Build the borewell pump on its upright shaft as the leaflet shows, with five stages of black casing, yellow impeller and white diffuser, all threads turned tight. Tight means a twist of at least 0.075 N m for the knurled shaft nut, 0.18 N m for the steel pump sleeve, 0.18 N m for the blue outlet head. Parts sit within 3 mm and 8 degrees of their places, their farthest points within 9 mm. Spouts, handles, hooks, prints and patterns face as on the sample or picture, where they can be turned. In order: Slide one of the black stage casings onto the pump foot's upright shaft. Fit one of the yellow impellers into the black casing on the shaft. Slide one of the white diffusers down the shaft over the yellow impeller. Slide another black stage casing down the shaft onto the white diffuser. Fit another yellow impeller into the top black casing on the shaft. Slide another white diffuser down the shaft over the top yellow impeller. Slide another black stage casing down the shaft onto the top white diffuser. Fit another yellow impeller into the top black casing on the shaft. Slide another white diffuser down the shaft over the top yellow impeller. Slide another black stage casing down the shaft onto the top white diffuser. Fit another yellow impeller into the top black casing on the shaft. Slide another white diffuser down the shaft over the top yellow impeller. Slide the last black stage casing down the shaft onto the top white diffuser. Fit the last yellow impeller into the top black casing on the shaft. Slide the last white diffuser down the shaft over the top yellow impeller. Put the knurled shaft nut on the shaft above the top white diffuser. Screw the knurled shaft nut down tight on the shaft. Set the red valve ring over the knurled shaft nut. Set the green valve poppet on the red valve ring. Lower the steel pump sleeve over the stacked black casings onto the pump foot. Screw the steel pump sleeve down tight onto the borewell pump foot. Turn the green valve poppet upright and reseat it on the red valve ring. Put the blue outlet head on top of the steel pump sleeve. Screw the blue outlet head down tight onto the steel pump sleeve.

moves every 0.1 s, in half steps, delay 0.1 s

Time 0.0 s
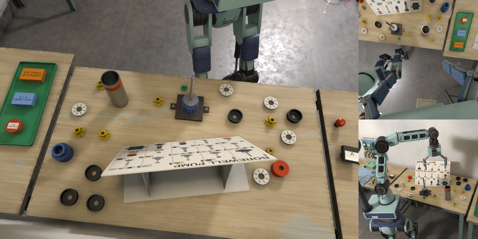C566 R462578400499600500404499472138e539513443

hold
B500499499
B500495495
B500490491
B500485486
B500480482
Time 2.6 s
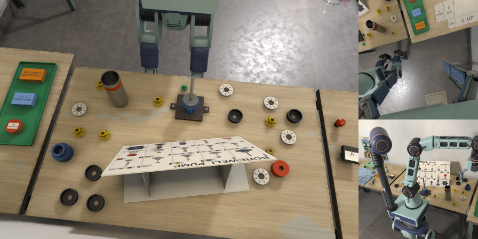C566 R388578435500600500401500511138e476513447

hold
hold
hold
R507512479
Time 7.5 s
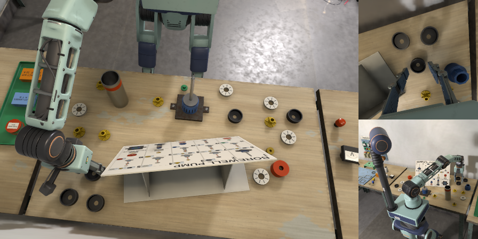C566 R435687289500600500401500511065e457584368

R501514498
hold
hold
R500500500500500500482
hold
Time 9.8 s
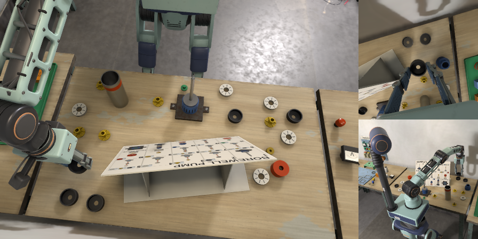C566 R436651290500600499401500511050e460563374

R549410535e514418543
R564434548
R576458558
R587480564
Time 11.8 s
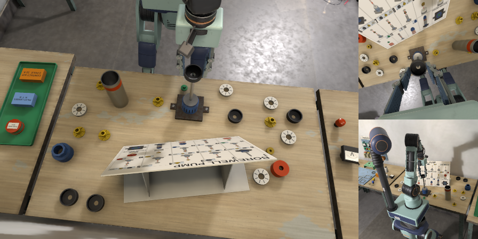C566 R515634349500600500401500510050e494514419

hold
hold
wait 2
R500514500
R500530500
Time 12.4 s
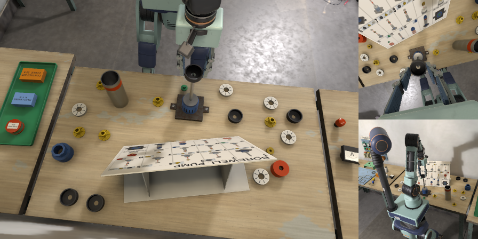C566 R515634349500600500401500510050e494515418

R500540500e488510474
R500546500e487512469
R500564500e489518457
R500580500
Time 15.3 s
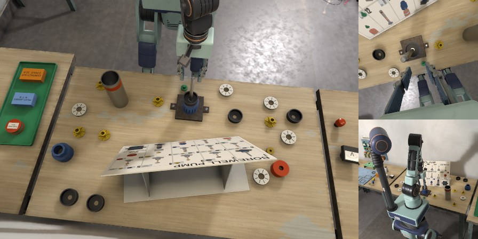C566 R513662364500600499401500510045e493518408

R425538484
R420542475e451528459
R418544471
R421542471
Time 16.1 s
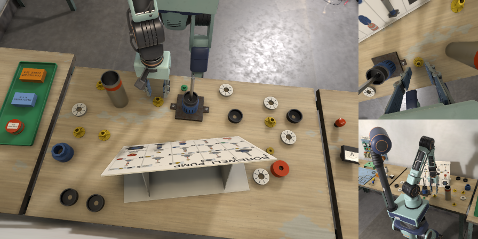C566 R485677356500600500401500510045e476529396

hold
hold
hold
hold
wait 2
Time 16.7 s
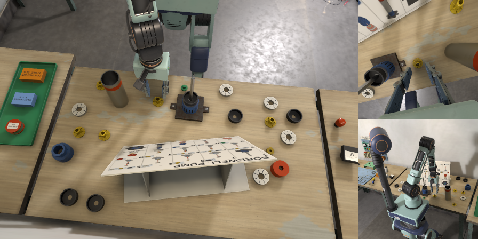C566 R485677356500600500401500510045e477529396

hold
R501524498500502500483
R503546500500506500500
R503548500500506500500
R502534501500506500500
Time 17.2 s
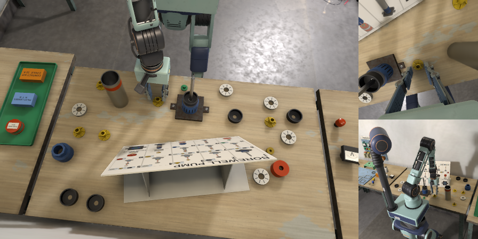C566 R486684355500600500401500513028e478533389

R502518501
R500508500
hold
R500500500
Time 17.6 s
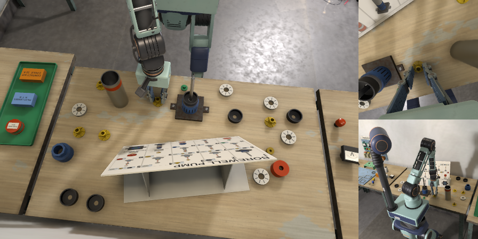C566 R486687356500600500401500515028e478535387

R500500500500500500485
hold
R500500500
hold
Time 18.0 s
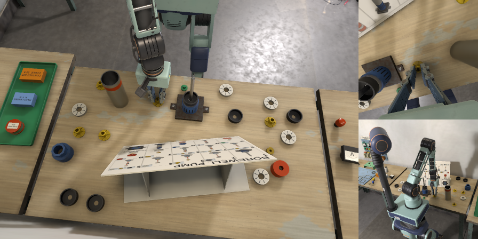C566 R486687356500600500401500515016e478535387

hold
R500500500500500500496
hold
hold
R503480500
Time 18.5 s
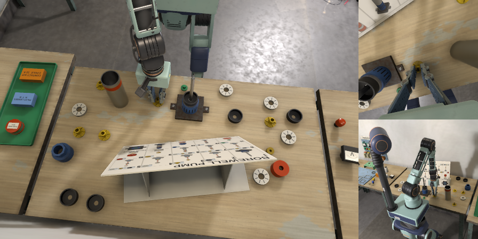C566 R486687356500600500401500515016e478535387

R506456499
R513430497500498500500
R521414497
R528404495500498500500
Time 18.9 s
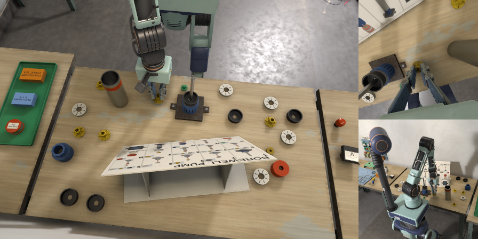C566 R488675355500600500401500514016e480526398

R532404493
R533406491501498498500
R535404490
R535406492501498498500
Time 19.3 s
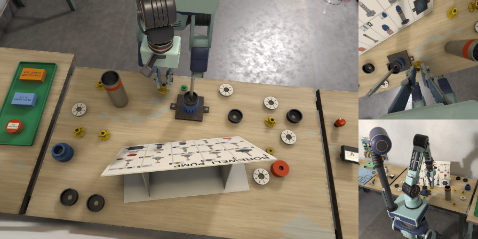C566 R494654354500600500401500513016e485517413

R535406492
R539408491501498498500
R543414489
R551440488
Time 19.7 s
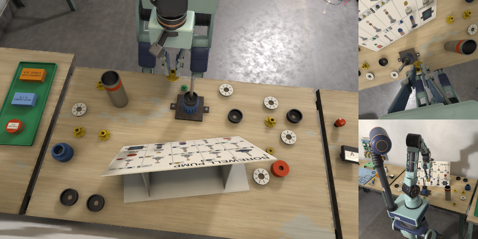C566 R502634352500600500401500512016e492513424

R557468485500498500500
R553502487
R542522490e490508468
R521518494
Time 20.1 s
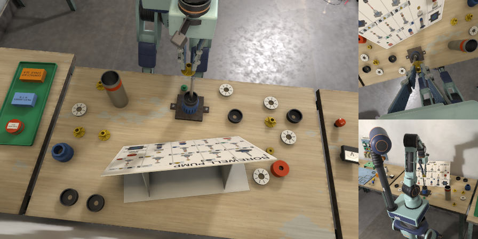C566 R513630350499600500401499511016e493514421

hold
R500500500
R500500500
hold
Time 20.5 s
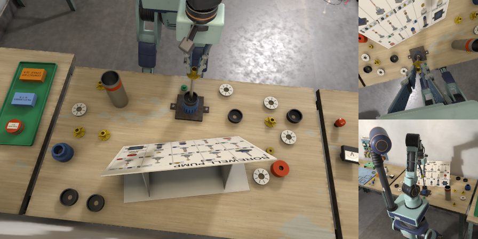C566 R515631349500600500401500511016e492514420

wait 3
R498504499
R498508499
R498516499
R500524500
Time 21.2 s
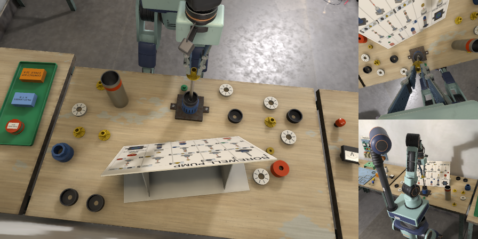C566 R515632349500600500401500511016e492514419

R500532500
R500538500
R500554500
R500568500
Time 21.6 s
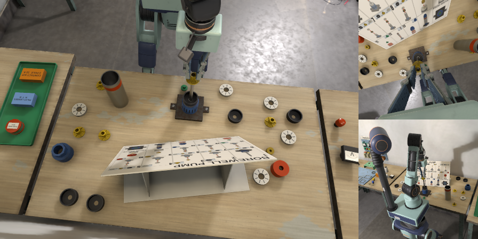C566 R515640349500600500401500511016e490517413

R500578500
R500582500
R500578500
R500574500
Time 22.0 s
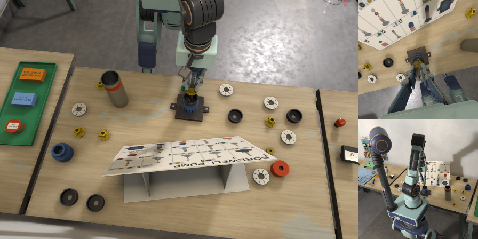C566 R515657349500600500401500511016e489523400

R500554500
R500536500
R500516500
hold
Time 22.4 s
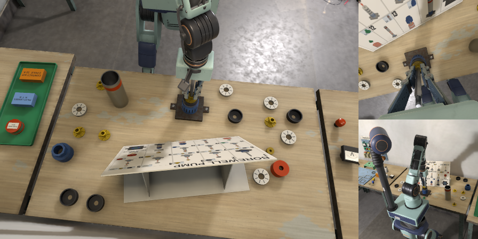C566 R515668349500600500401500511016e490527394

hold
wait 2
R500500500500500500516
hold
R500498500
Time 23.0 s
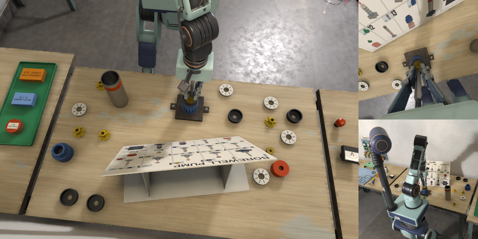C566 R515668349500600500401500511019e490527394

hold
hold
hold
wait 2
R499484494
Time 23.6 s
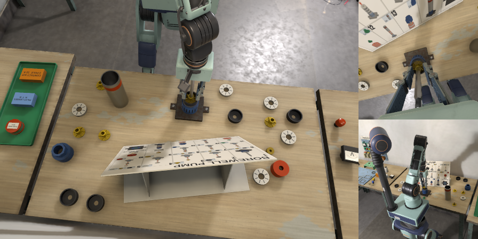C566 R515668349500600500401500511032e490527394

R499468489500500500530
R498472477
R502486466
R524496455499504502500
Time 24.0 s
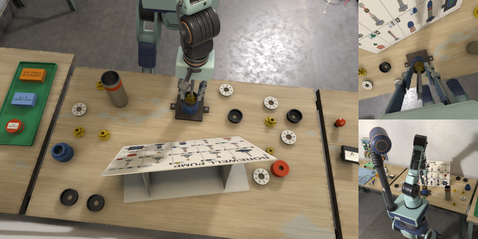C566 R515663344500600500401500511052e489526396

R551500451496510502500
R575500448493516502500e538522469
R587500448490518502500
R592500449490518502500
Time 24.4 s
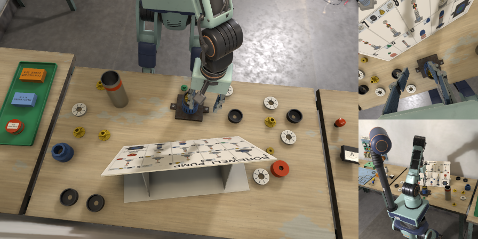C566 R529663333499600496402500521062e497530389

R595500449490520502500
R593502450490520502500
R593502450490520502500
R593500450490520502500
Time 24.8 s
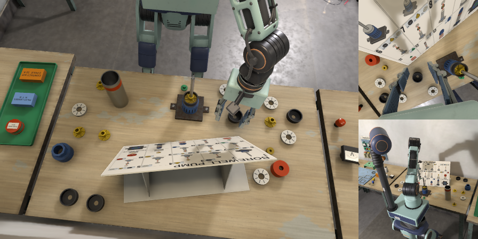C566 R550663322495599490407499536062e512537383

R593502450489518504500
R590504448489518504500
R587508442490518502500
R572518429490520502500
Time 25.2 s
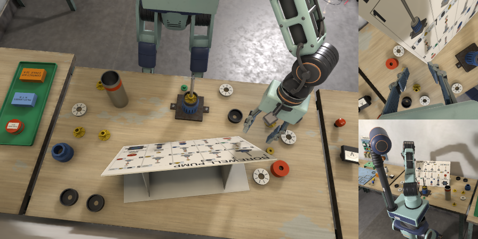C566 R570664311491598485413499549062e528548378

R551528420491520505500
R522540414491518505500
R494546417491516505500
R477540431490516502500
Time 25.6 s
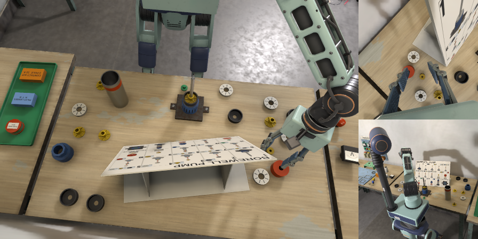C566 R576672293484597481421499561062e539569371

R477532452493512502500
R482514475496506502500
R492506491
hold
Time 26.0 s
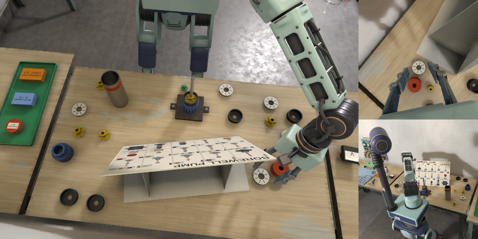C566 R572676287482596480425499566062e539577369

R500500500
hold
hold
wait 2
R502518501500504500503
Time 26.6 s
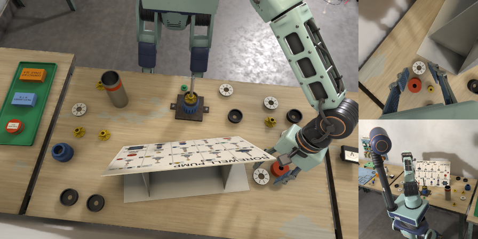C566 R572676287482596479425500566062e539576369

R504536501500508500500
R504552501500510500500
R504552501498510499500
R504544501498510499500
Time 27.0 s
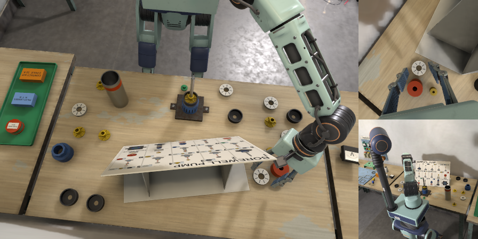C566 R573685287480596481429500571065e542584368

R504528501500510500500
R502516501
hold
hold
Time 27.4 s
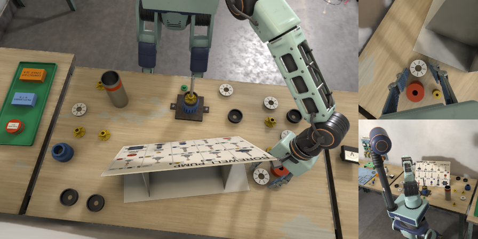C566 R574690287480596482433500574065e543589368

R500498500500500500479
hold
hold
hold
hold
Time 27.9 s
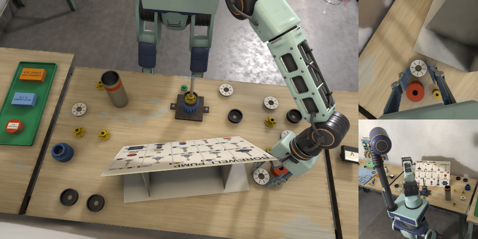C566 R574689287480596482433500574047e543589368

hold
R498500499500500500496
hold
R500500500
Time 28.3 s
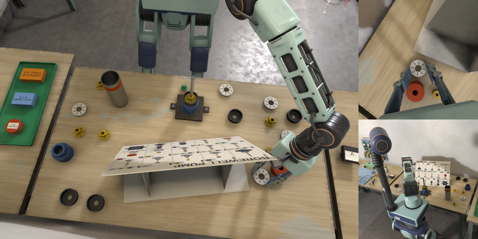C566 R573689287480596482433500574047e543589368

hold
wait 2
R499478504e492474501
R497452510e486446504
R493426530e480406515
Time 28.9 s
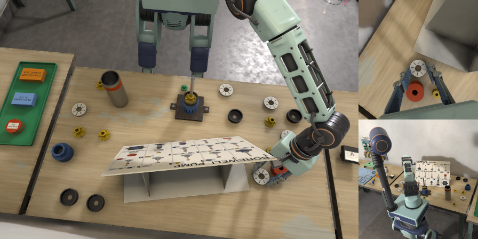C566 R573686288480596481433500574047e541583368

R489418551500500500500e481384526
R485414563
R481416570
R478422573
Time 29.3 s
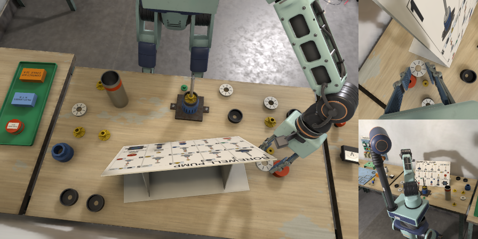C566 R571668299480596480432501574047e537557376

R478424573504498501500
R472428575
R463432576502500501500
R455436577
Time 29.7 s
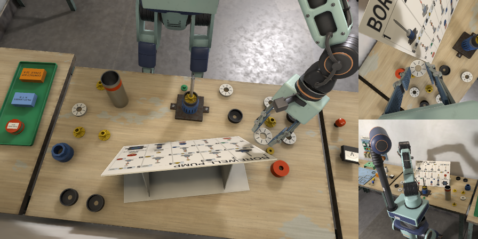C566 R565652315481596480431501573047e530537389

R449442577
R443448575504500501500
R436452574
R432456573
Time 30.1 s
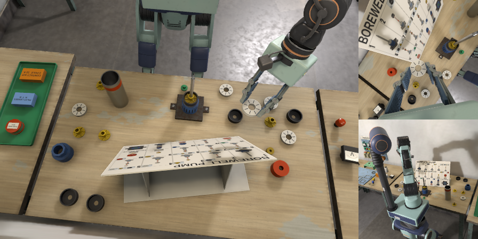C566 R553640331481596480431501572047e520522405

R427462572502500501500
R424468567502498501500
R416476558
R404490540
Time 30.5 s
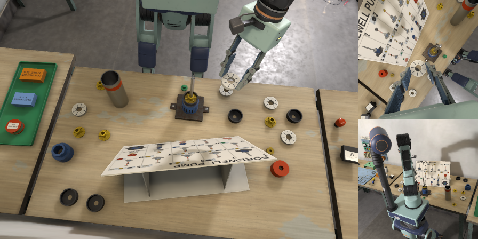C566 R537632347481596480430501571047e509513423

R401504522
R417514506
R443516497502500501500
R471510494
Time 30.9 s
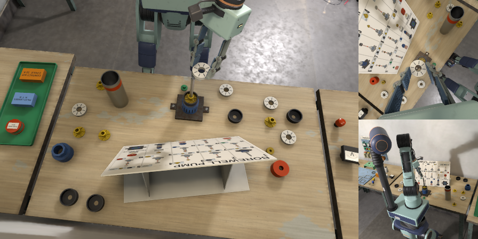C566 R518633351481596481430501572047e505512428

R490504497
hold
hold
R500500500
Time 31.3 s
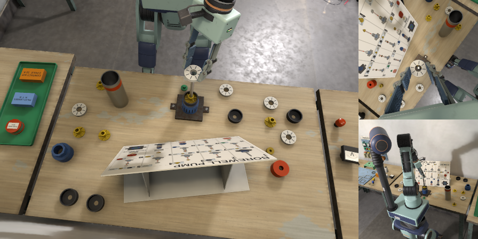C566 R516634350480596481430500571047e505512427

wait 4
R503500503
R505502504
R503516503
R500536500
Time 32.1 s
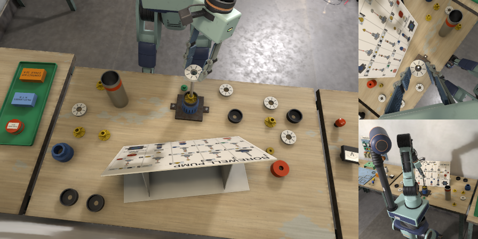C566 R516634351480596481430500571047e505512427

R498562499
R500584500
R501592498
R500590500
